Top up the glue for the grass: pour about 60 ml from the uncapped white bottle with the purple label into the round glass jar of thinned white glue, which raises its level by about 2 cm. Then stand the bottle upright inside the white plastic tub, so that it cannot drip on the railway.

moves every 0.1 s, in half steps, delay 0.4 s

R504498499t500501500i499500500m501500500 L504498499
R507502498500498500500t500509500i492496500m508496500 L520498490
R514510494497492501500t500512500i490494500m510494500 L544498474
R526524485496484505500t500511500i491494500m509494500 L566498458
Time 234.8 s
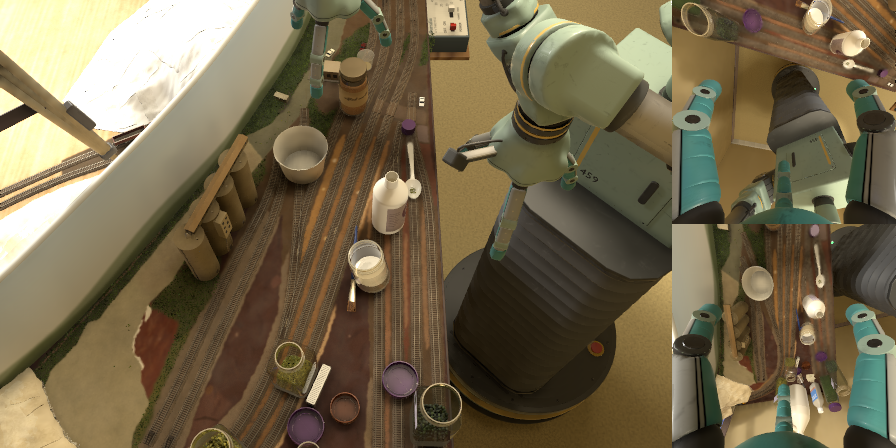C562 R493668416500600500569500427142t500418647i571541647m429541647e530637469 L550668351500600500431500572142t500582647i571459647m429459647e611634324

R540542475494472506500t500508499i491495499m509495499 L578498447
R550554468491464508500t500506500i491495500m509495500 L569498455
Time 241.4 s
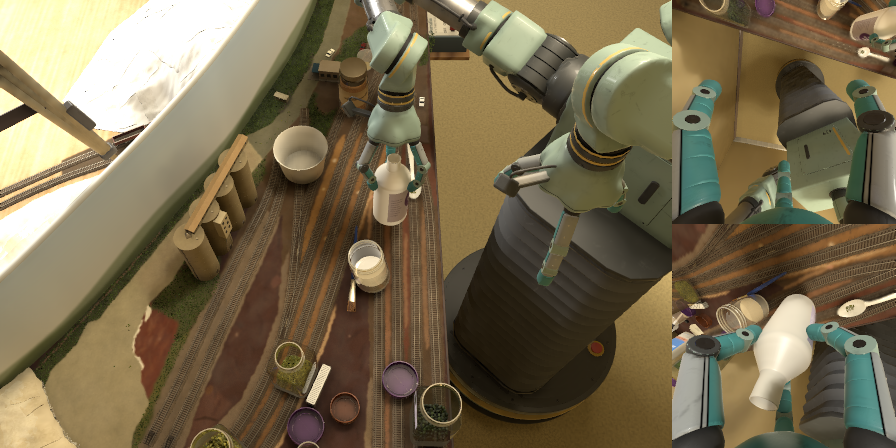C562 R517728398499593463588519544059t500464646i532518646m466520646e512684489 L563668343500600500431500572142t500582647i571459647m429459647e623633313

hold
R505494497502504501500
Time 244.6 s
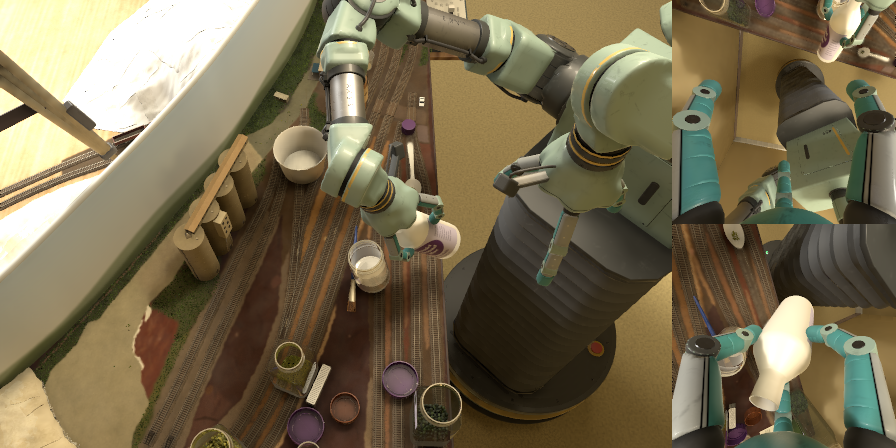C562 R524725368548587509558476422059t500464646i530519646m464519646e503662432 L563668343500600500431500572142t500582647i571459647m429459647e622633313

R496508480498542472500e482544517
R496510480496542472500e488530519
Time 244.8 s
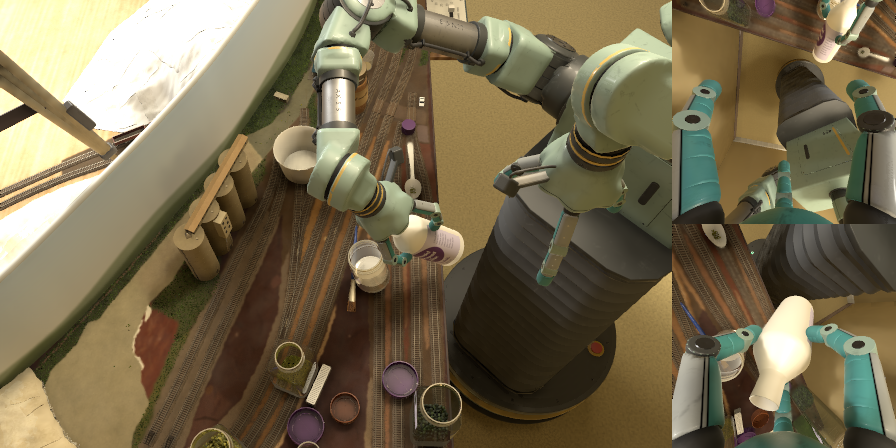C562 R524726366555583504547472416059t500464646i530519646m464519646e502664433 L563668343500600500431500572142t500582647i571459647m429459647e623633313

R493510481496542473500e491520520
R493512481494542473500t499525491i473485488m534481485e494516525
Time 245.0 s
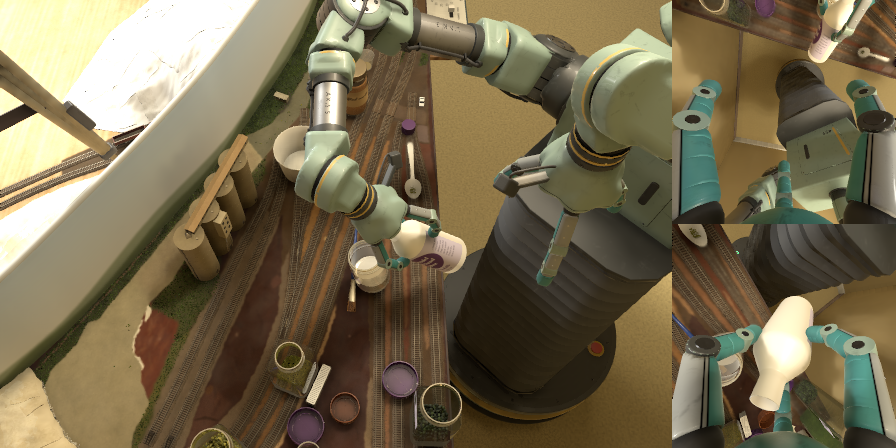C562 R524726365560580499539470413059t500464646i530519646m464519646e500668434 L563668343500600500431500572142t500582647i571459647m429459647e623633313

R493514483491542474500e494518525
R492514485491540474500e495518528
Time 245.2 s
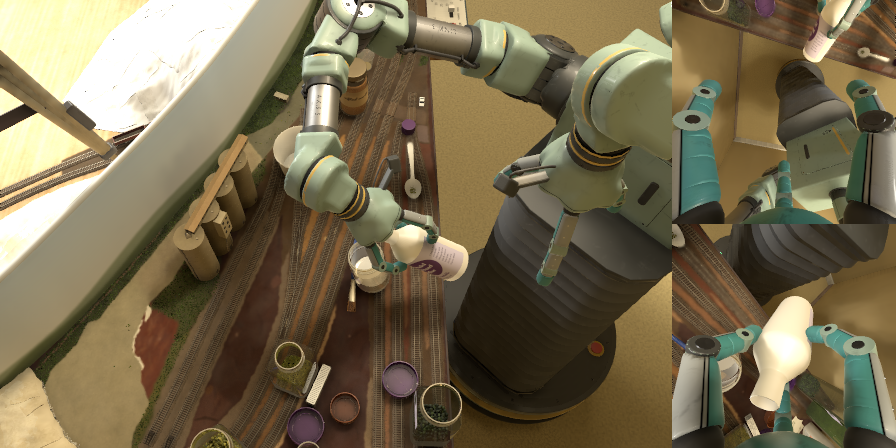C562 R523727363565575492526467409059t500464646i530519646m464519646e499671436 L563668343500600500431500572142t500582647i571459647m429459647e623633313

R492514487491536476500e496516526
R494512487492532481500e497512522
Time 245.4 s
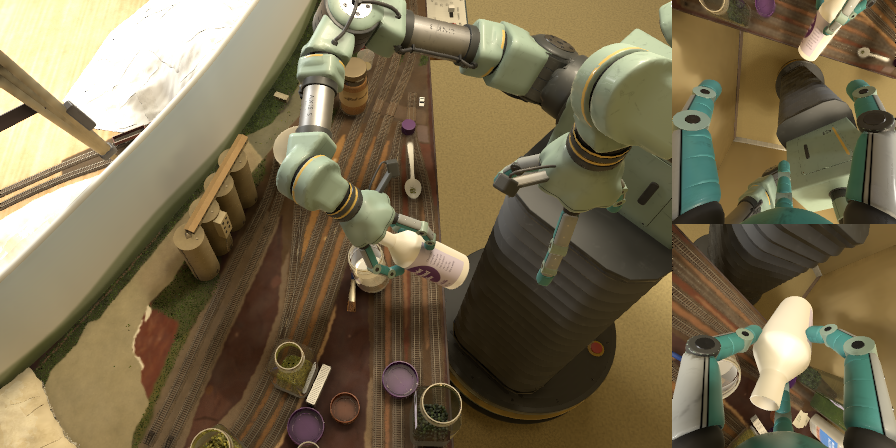C562 R523728361569570483513465407059t500464646i530518646m464519646e499672438 L563668343500600500431500572142t500582647i571459647m429459647e623633313

R495510490492526485500e496512518
R496506492493520489500e498508512
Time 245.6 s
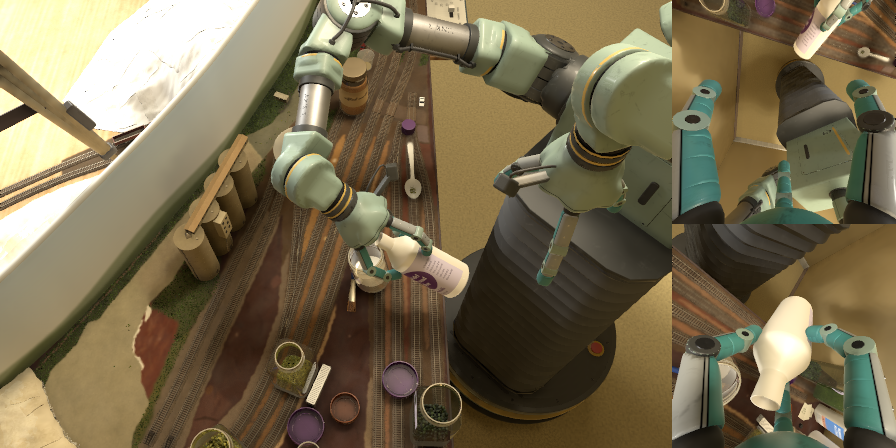C562 R522730359572564472498462408059t500464646i530518646m464519646e499673441 L563668343500600500431500572142t500582647i571459647m429459647e623633313

R499504496496514492500
R501500498
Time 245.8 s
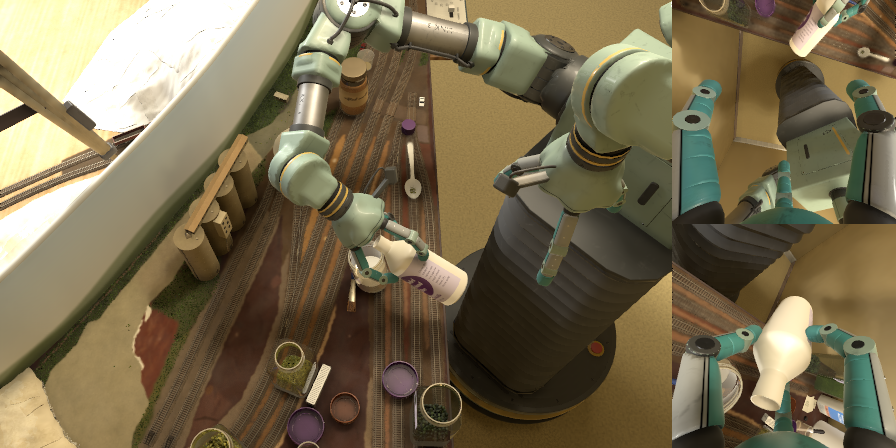C562 R521731358572559464488460409059t500464646i530518646m464519646e498674443 L563668343500600500431500572142t500582647i571459647m429459647e623633313

R503498499499504497500
hold
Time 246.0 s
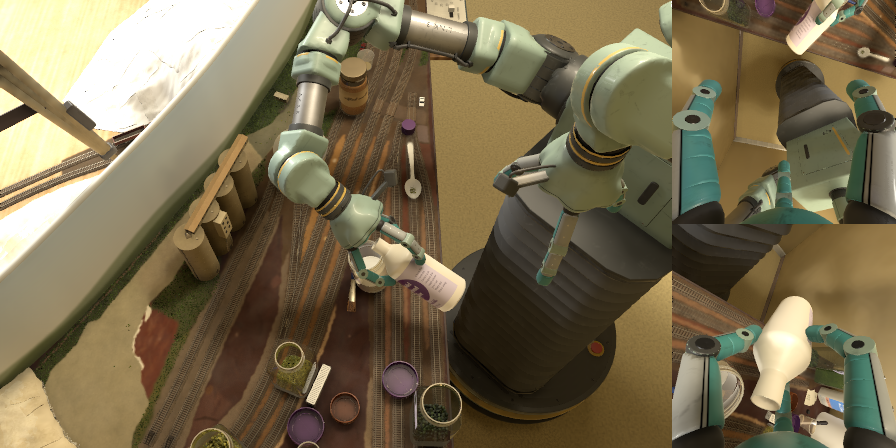C562 R521732357572556459482459411059t500464646i530518646m464519646e498674444 L563668343500600500431500572142t500582647i571459647m429459647e623633313

hold
R504496501
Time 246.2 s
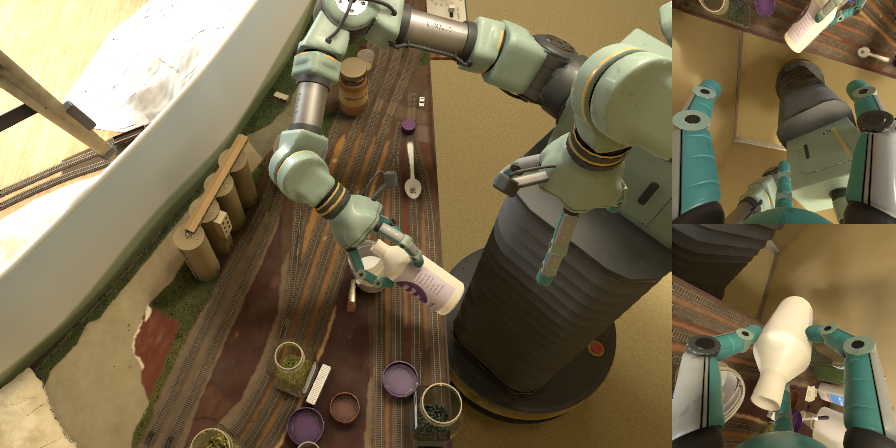C562 R520732357572555458479459411059t500464646i530518646m464519646e498674445 L563668343500600500431500572142t500582647i571459647m429459647e623633313

Rt499525491i474486488
hold
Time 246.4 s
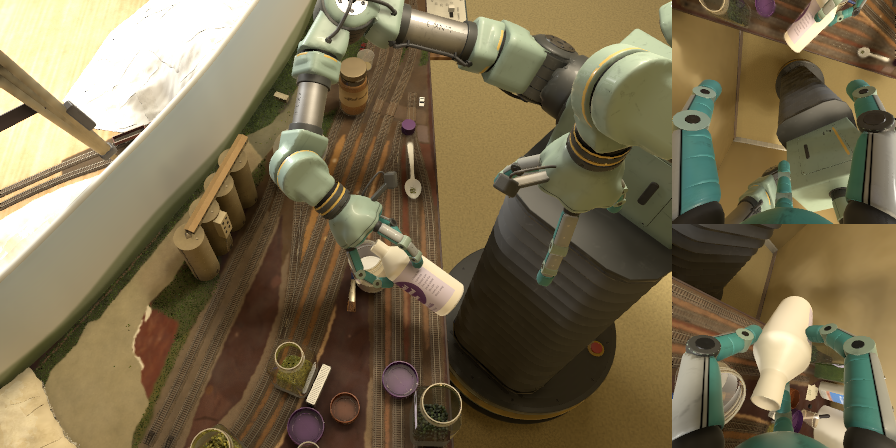C562 R520732357572555457479459411059t500464646i530518646m464519646e498675445 L563668343500600500431500572142t500582647i571459647m429459647e623633313

hold
R501494503495498494500
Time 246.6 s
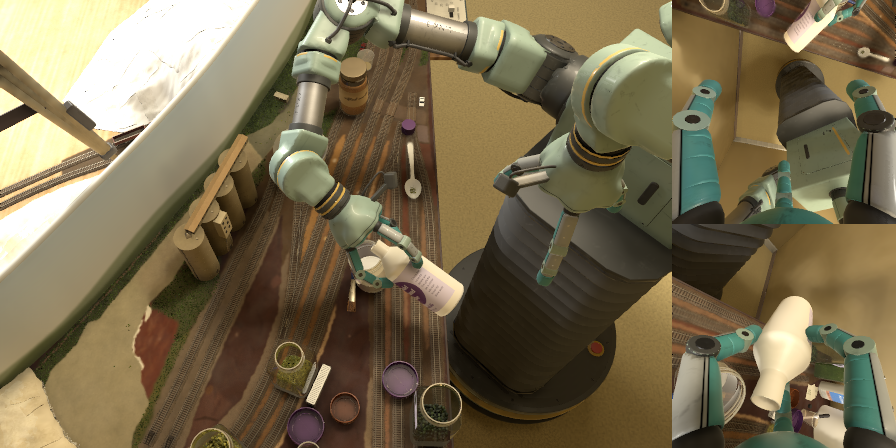C562 R520732357572555457479458412059t500464646i530518646m464519646e498675445 L563668343500600500431500572142t500582647i571459647m429459647e623633313

R498494506493498489500e495512494
R498498506492498487500
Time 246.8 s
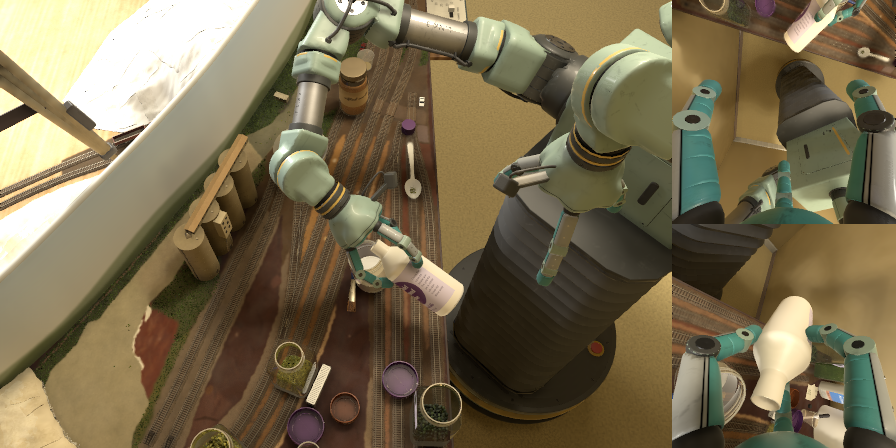C562 R520732357572555457479458412059t500464646i531518646m464519646e498675445 L563668343500600500431500572142t500582647i571459647m429459647e623633313

R501506504490500484500e495514490
R501510503490500484500t499524491i474487489m534481484
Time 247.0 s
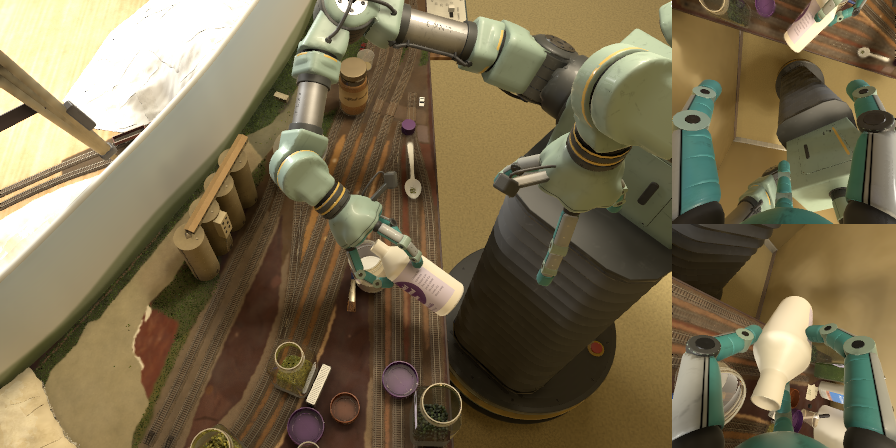C562 R520732357572554457479458412059t500464646i531518646m464519646e498675446 L563668343500600500431500572142t500582647i571459647m429459647e623633313

R502512501490500484500t500527490i470482485m535481484
R502510501490500484500e492526487
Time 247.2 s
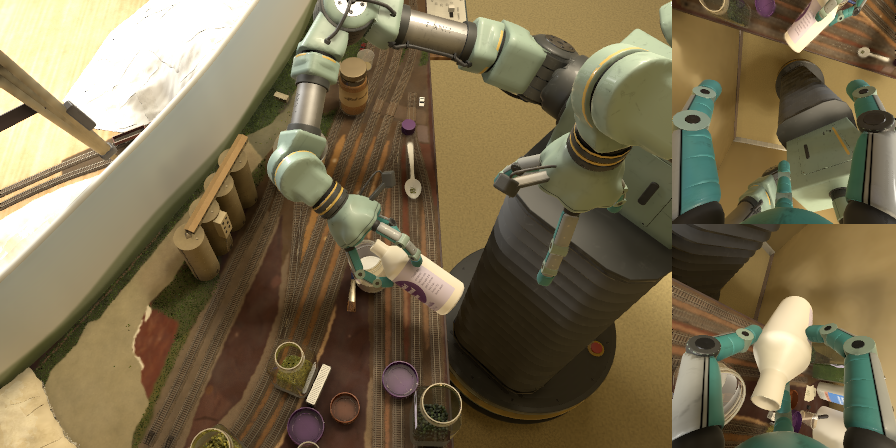C562 R520732358574550456478457413059t500464646i531518646m464519646e498676446 L563668343500600500431500572142t500582647i571459647m429459647e623633313

R502510501490500484500e494522487
Re495516490
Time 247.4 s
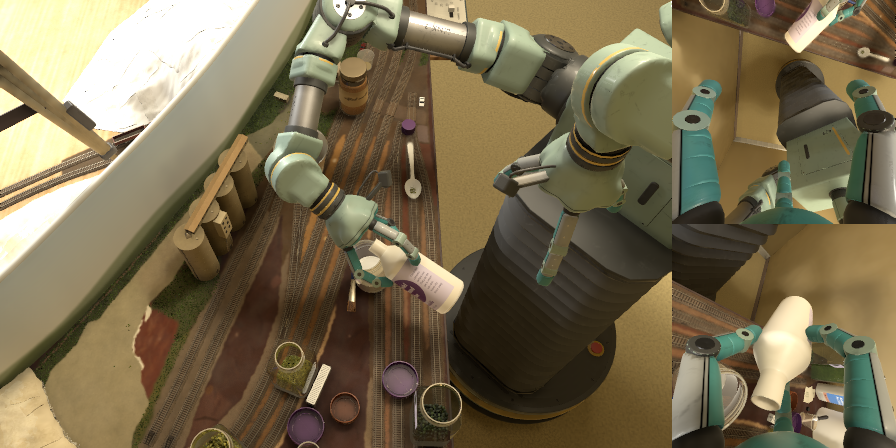C562 R520733358576547455476456414059t500464646i531518646m464519646e498677445 L563668343500600500431500572142t500582647i571459647m429459647e623633313

hold
hold
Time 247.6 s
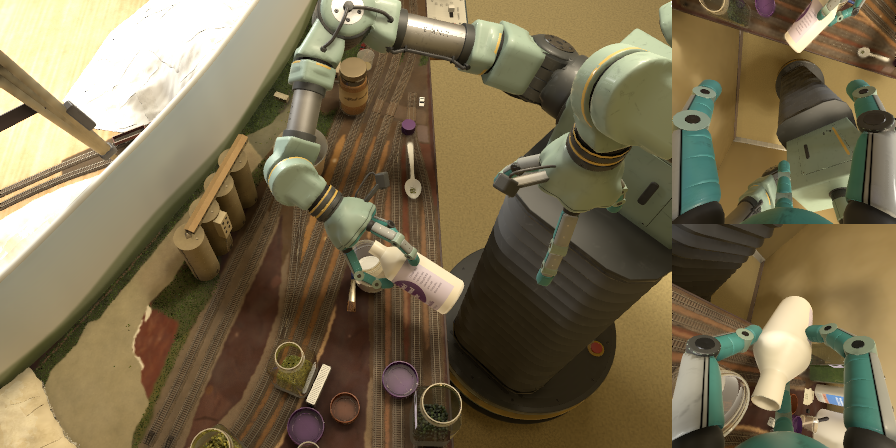C562 R520734358578543454474455415059t500464646i531517646m465520646e497679445 L563668343500600500431500572142t500582647i571459647m429459647e623633313

hold
hold
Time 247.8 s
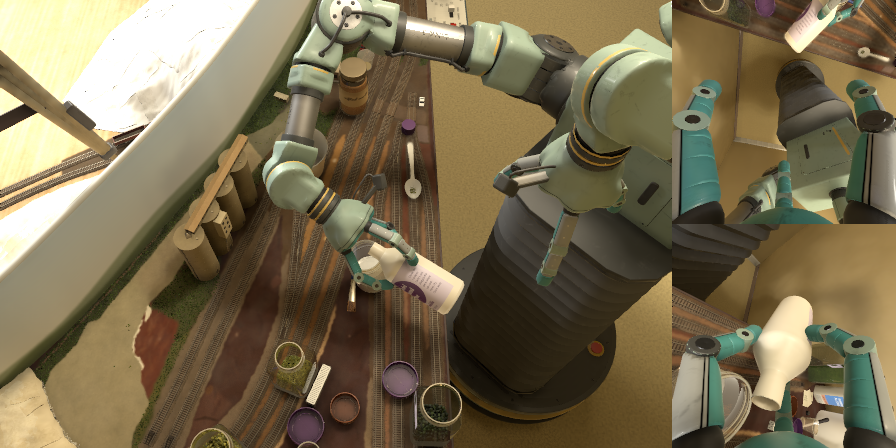C562 R520734358579539453473454416059t500464646i531517646m465520646e497680444 L563668343500600500431500572142t500582647i571459647m429459647e623633313

R504496501
hold
